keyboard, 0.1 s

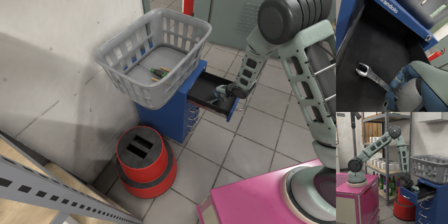R 255 820 640, -1 100 -1, -48 1 88, 2, tips 15 30 90, 15 52 92, 5 38 55, -8 35 48, -18 35 44. Camera 1343, -3 83 56, 100 4 0

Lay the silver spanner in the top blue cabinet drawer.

> f1 x2
